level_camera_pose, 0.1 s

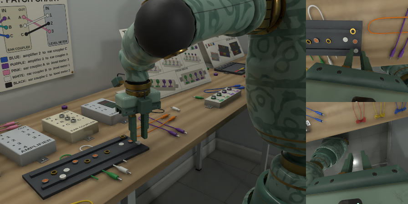R 605 212 1282, -2 100 0, 62 1 78, 25. L -39 365 725, 0 100 -1, 85 1 52, 22. Base. Camera 405, 0 35 94, 100 0 0
R651553570498600500562501578025 L490591431500600499585501552022 B500500500

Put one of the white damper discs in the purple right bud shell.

R651553571 L490592431
